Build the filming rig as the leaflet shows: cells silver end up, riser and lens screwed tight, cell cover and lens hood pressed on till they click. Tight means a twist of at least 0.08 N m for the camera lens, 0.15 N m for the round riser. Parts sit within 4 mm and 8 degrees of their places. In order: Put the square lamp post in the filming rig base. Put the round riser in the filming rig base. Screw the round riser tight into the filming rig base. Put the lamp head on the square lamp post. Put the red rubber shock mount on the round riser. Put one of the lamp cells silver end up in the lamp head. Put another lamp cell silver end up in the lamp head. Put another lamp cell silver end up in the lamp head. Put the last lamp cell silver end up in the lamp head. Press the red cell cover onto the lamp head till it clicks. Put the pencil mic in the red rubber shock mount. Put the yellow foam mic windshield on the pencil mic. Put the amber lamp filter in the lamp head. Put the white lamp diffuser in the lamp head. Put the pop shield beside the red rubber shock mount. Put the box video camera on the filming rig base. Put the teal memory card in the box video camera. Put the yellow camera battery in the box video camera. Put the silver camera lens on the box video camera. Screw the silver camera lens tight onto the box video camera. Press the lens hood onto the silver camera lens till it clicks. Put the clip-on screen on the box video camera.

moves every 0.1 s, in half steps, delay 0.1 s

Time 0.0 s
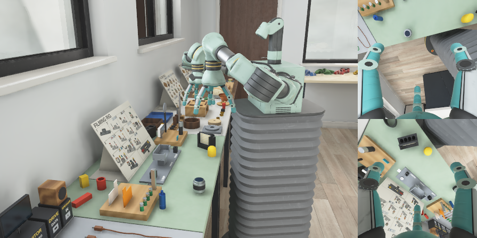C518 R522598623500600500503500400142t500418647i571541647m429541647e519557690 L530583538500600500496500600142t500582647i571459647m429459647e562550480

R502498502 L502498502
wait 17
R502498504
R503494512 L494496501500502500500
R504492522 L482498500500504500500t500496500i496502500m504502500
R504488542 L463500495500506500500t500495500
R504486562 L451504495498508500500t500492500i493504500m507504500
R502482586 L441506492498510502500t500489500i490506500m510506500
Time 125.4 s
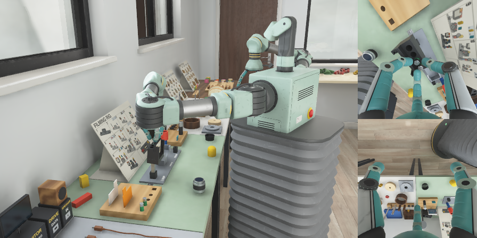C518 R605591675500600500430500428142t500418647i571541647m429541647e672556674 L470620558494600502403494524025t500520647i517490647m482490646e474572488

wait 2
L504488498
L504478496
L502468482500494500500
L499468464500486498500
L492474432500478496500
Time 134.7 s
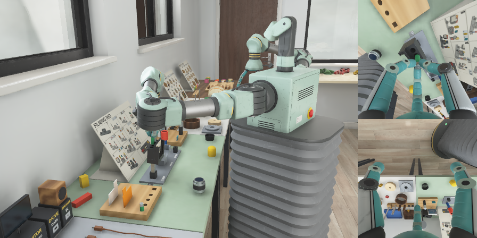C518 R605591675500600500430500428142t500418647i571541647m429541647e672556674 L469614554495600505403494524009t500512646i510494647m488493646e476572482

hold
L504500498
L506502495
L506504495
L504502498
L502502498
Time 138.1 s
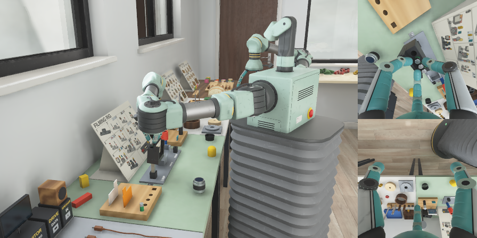C518 R605591675500600500430500428142t500418647i571541647m429541647e672556674 L469619553494600505403492524025t500520647i518490647m482490646e476574481

L491476427498488496500i499500500
L486488399498488496500
L482504375498486496500
L479516365498486496500t500501500i501500500
L479530363498486496500i501500500
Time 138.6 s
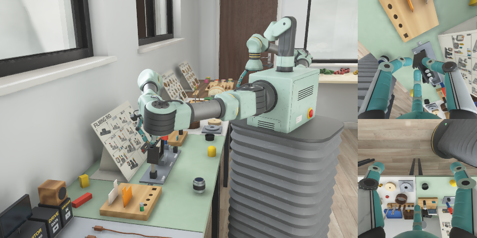C518 R605591675500600500430500428142t500418647i571541647m429541647e672556674 L467616532496600504401495514025t500520647i518489647m482490646e487571460

L479542365498486496500m499499500
L482558371498486496500
L483570379498488498500
L484584393498490498500e552494453
L487594409498490498500e537502468
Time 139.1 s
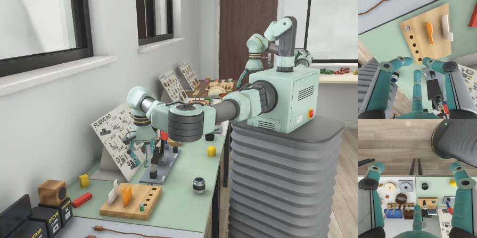C518 R605591675500600500430500428142t500418647i571541647m429541647e671556674 L462629502499600502400498504027t500521647i518489647m481489646e504568442

L492592432498492498500
L494582456498494500500
L498560476
L501540488498498500500
L502518496
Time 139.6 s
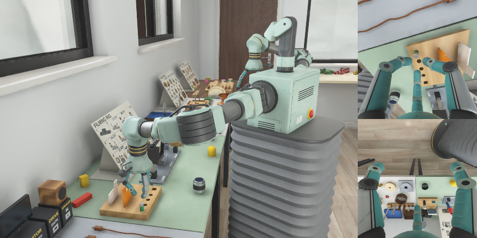C518 R605591675500600500430500428142t500418647i571541647m429541647e671556674 L460648489500600501400500499027t500521647i518489647m481489646e507569440

hold
hold
hold
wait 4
L504502500
L504510500
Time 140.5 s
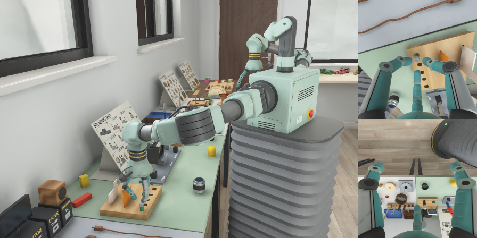C518 R605591675500600500430500428142t500418647i571541647m429541647e671556674 L460650489500600500400500498027t500521647i518489647m481489646e506569440

L504520500
L504528500
L504526500
L502520500t500495500i496502500m503502500
L502510500m504503500
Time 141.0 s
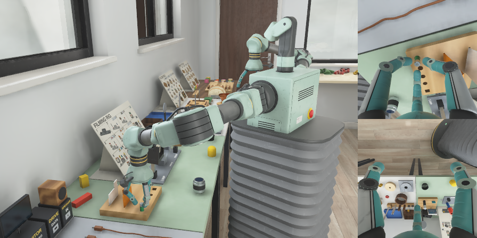C518 R605591675500600500430500428142t500418647i571541647m429541647e671556674 L461656489500600500400500498026t500520647i518490647m482489646e505570441

Lt500494500i495503500
L502498500t500494500i495503500m504502500
Lt500494500i495503500m504502500
Lt500494500i495503500m504502500
Lt500499500i499501500m504503500
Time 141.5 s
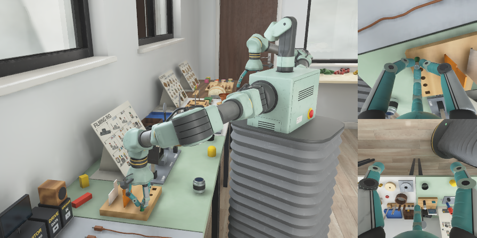C518 R605591675500600500430500428142t500418647i571541647m429541647e671556674 L461657489500600500400500498011t500512647i512493648m487492647e505570441

Lt500496497i494503496m505503497
Lt500492495i489506493m510506494
L502490500t500489494i487507492m511506493
L502480500t500492496i490506495m509505495
L502468500
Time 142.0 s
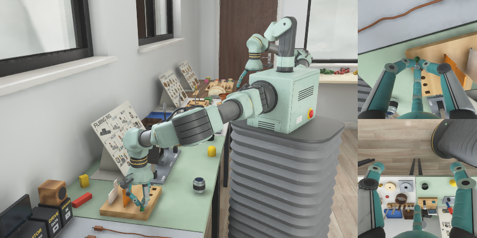C518 R605591675500600500430500428142t500418647i571541647m429541647e671556674 L461655489500600500400500498009t500511646i511494646m488493646e505569441

L502462500
L502462500
L502470498
L502482498
hold
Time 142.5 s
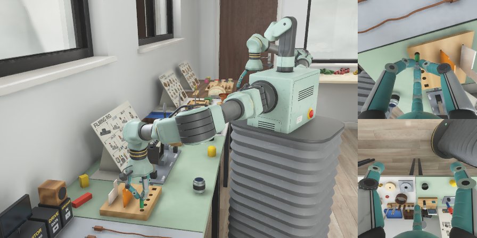C518 R605591675500600500430500428142t500418647i571541647m429541647e671556674 L461648489500600500400500498009t500511646i511494647m488493646e507568440

hold
hold
L504486504
L505474508500502500500
L506450518502504500500
L507430529502506500500
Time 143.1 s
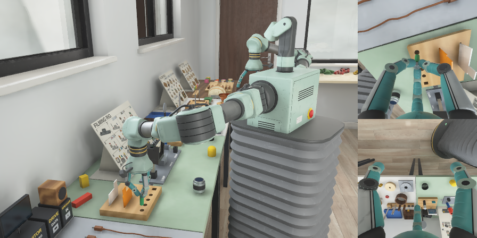C518 R605591675500600500430500428142t500418647i571541647m429541647e671556674 L461644491500600500400500499009t500511646i511494647m488493646e507568440

L509410549502508502500e485508509
L510398567502510502500e472508525
L514394585502512502500i489506494m510505495
L517402597500512502500t500491496i488507493m511506494
L519414611502512502500t500490495i487508492m513507493
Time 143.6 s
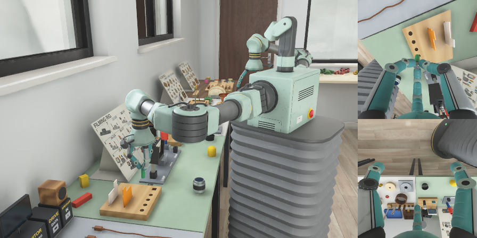C518 R605591675500600500430500428142t500418647i571541647m429541647e671556674 L463622507498600502400498507009t500511646i511494647m488493646e500569446

L521426621502512502500i486508491m513507492
L522440626502514500500
L522454628502516502500t500491496i488507493m511506494
Re498498500 L520472623502514502500t500493497i490505495m509504496e436500609
L518490609504512504500
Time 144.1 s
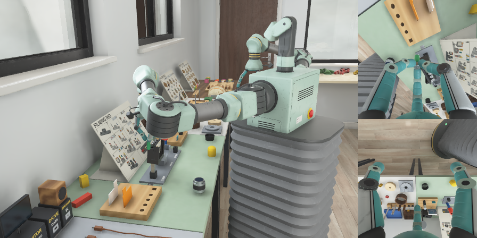C518 R605591675500600500430500428142t500418647i571541647m429541647e671556674 L467609537497600504402497519009t500511647i511494646m488493646e482571468

L513508579504510502500m509505495
L511522549504508502500
L504522522
L503514506
L500506500
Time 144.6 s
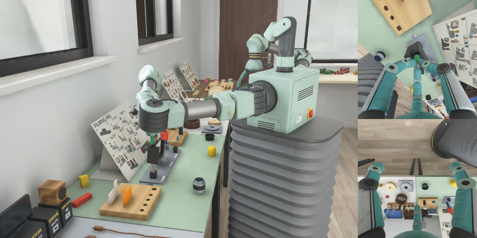C518 R605591675500600500430500428142t500418647i571541647m429541647e672556674 L468613549496600506403495524009t500511647i511494647m488493646e477572478

L502504498
L500504500
hold
L502500498
L502500498
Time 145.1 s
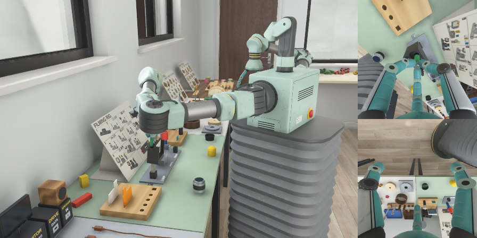C518 R605591675500600500430500428142t500418647i571541647m429541647e672556674 L468614549496600506403495524009t500511647i511494647m488493646e477573478

hold
hold
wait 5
L504498496
hold
hold
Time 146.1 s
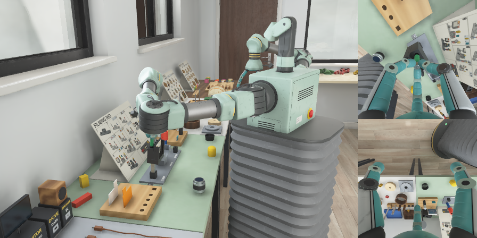C518 R605591675500600500430500428142t500418647i571541647m429541647e672556674 L468614549496600506403495524009t500511647i511494647m488493646e477573477

hold
L502502498
L502506498
L502508498
L502506498500502502500
L500504498
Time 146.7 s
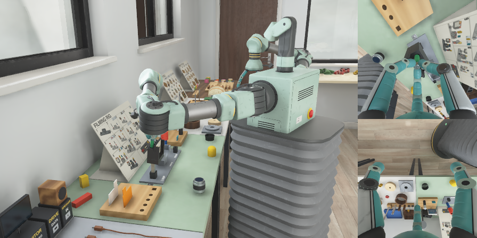C518 R605591675500600500430500428142t500418647i571541647m429541647e672556674 L468616549496600506403495524009t500511647i511494647m488493646e477574477

L500504498
L502504500
L502504500
hold
L502500498
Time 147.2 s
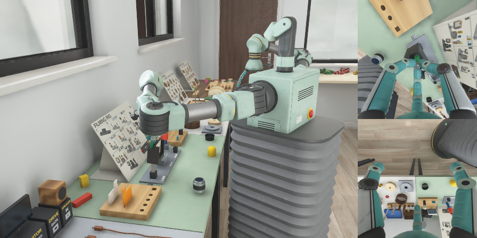C518 R605591675500600500430500428142t500418647i571541647m429541647e672556674 L468617549495600506403494525009t500511647i511494647m488493646e478574477

hold
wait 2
L502506500498500500500i491506495m510504495
L500512500498500502500
L500516500
L500512500t500495497i493505496m507504496
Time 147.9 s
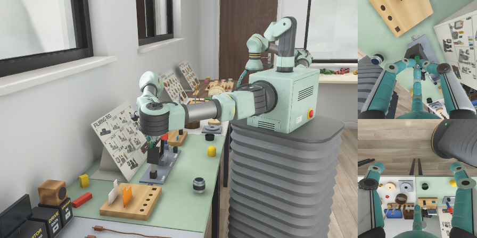C518 R605591675500600500430500428142t500418647i571541647m429541647e672556674 L468619549495600505403494525009t500511647i511494647m488493646e477575477

Lt500498499i497502499m502501499
Lt500501500i500499500m499500500
Lt500502500i502499500m498499500
Lt500503500i503498500m497498500
Lt500504500i504498500m497498500
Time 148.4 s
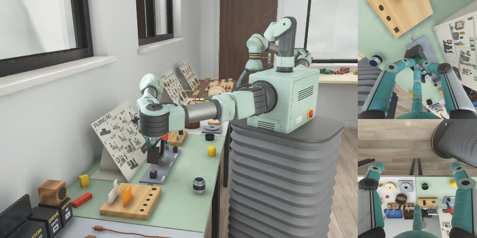C518 R605591675500600500430500428142t500418647i571541647m429541647e672556674 L468621549495600505403493525013t500513647i513493647m486492646e477575477

Lt500507500i505497500m496497500
Lm498499500
hold
hold
hold
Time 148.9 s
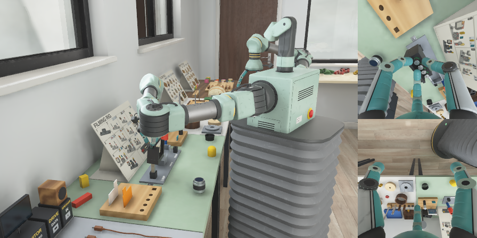C518 R605591675500600500430500428142t500418647i571541647m429541647e672556674 L468621549495600505403494525025t500520647i518490647m483490646e477575477

hold
L502490498
L502480498
L502466498496500496500
L502456500491502493500
L502458500491502491500
L502470500493500493500
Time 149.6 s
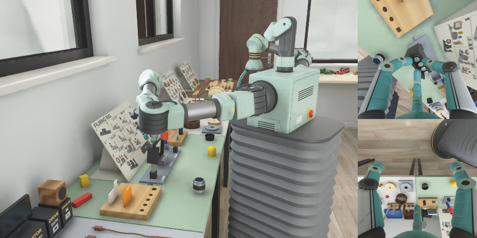C518 R605591675500600500430500428142t500418647i571541647m429541647e672556674 L468614549498600502403497525025t500520647i518490647m483490646e476572480

L502484498
hold
hold
hold
hold
B499501496
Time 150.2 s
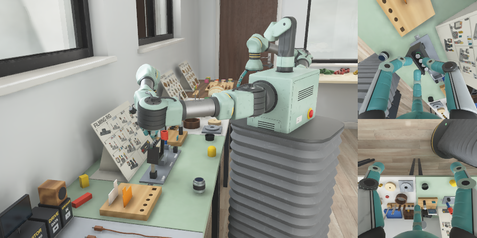C518 R605591675500600500430500428142t500418647i571541647m429541647e672556674 L468612549500600500403500525025t500520647i518490647m483490646e476571481

B496505486
B492511472
B489517459
B486523447
B483527437
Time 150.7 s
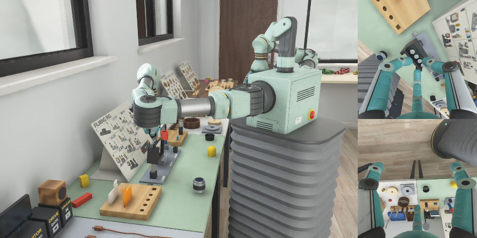C518 R617591669500600500424500435142t500418647i571541647m429541647e685556658 L468612556500600499406500534025t500520647i518490647m483490646e468571489

B482529429
B481530426
B481531426
B482530429
B483527435
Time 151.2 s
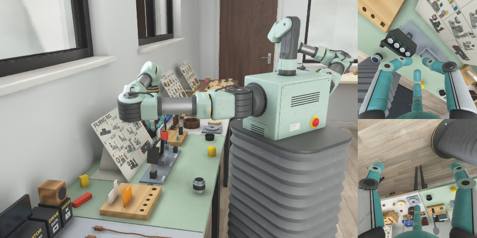C518 R643591644500600500410500457142t500418647i571541647m429541647e706556615 L470612573500600500418500557025t500520647i518490647m483490646e452571510

B485523444
B488518455
B492512469
B496506484
hold
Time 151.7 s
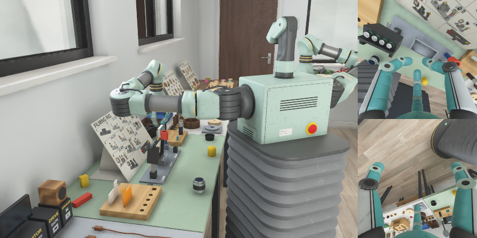C518 R656591624500600501404500473142t500418647i571541647m429541647e713556590 L474612584500600500429500570025t500520647i518490647m483490646e447571523

hold
hold
hold
hold
hold
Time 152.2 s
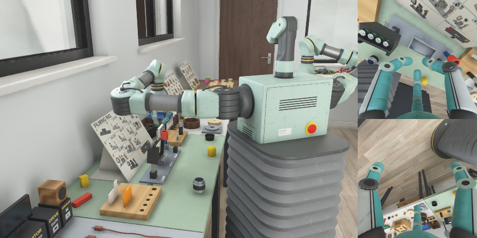C518 R657591625500600500404500473142t500418647i571541647m429541647e713556590 L474612585500600500429500571025t500520647i518490647m483490646e447571523

hold
hold
hold
hold
hold
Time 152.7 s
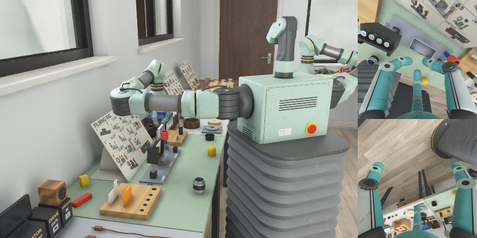C518 R656591625500600500404500473142t500418647i571541647m429541647e713556590 L474612585500600500429500571025t500520647i518490647m483490646e447571523

L493498491
L482498482500498500500
L463498467500496500500
L446498455500494500500
L424498437500492500500
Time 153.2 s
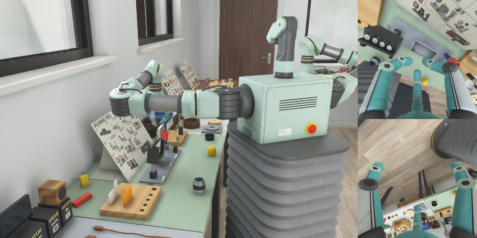C518 R656591625500600500404500473142t500418647i571541647m429541647e713556590 L470612581500600500428500569025t500520647i518490647m483490646e446571516

L406500424500492500500
L396504415500492500500
L393508414500492500500t500504500i503498500m496498500
L393514414500492502500
L393518414500492502500
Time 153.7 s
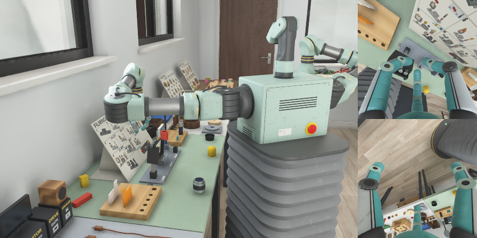C518 R656591624500600500404500474142t500418647i571541647m429541647e713556590 L447613563501600500424501565029t500522647i519489647m481489646e446570492

L395522413500492502500t500510500i508495500m491495500
L395526413500492502500t500503500i503498500m497498500
L398534415500494502500t500510500i509495500m491495500
L400542417500494502500t500503500i503498500m497498500
L404550421500494500500t500510500i509494500m491495500
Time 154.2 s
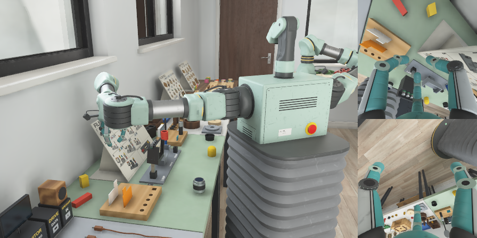C518 R656591624500600500404500473142t500418647i571541647m429541647e713556590 L422620543500600500420500560048t500532647i527484647m473484647e450569477

L406560422500494500500t500502500i503498500m497499500e504508484
L411572428500494502500t500509499i509495499m491495500
L419584433500494502500t500503500i503499499m497498500
L432594442500494502500t500510500i509495500m491495500
L443600451t500516500i514492500m486492500
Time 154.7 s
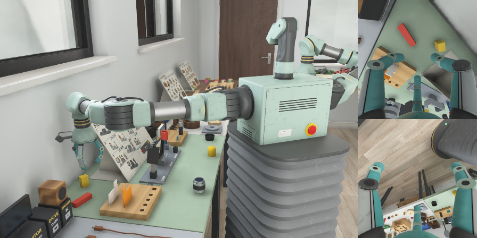C518 R656591624500600500404500473142t500418647i571541647m429541647e713556590 L401638525501600500417501556066t500541647i535480647m464480647e450571476

L461594466500496502500t500522500i519489500m481489500
L474580476
L487556487
L493536493
hold
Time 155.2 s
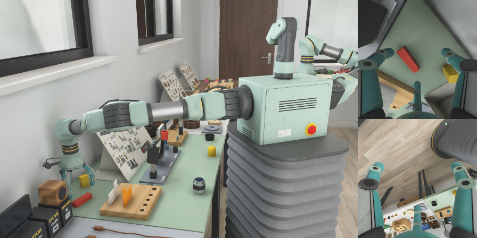C518 R656591624500600500404500473142t500418647i571541647m429541647e713556590 L393657519501600500416501554111t500564647i555469647m445469647e448574483

hold
L504498498500500502500
hold
hold
L502496500
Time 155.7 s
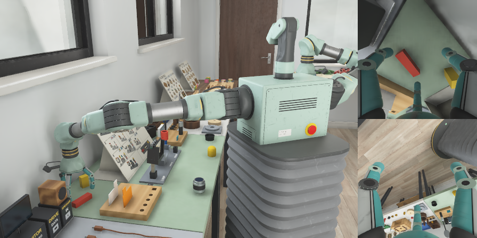C518 R656591624500600500404500473142t500418647i571541647m429541647e713556590 L393659518500600500416500554112t500564647i555468647m445468647e448574483

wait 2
L504502502500498500500
L506510501
L506520501500498500500
L504528502
L504526500
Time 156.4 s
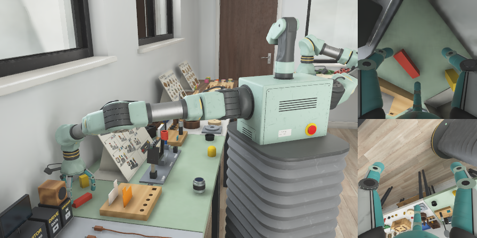C518 R656591624500600500404500473142t500418647i571541647m429541647e713556590 L394663519500600500415500553112t500564647i555468647m445468647e448575485

L504520498t500493500i496502500m503502500
Lm504502500
L502502500i496502500m504502500
Li496503500m504502500
Li496503500m504502500
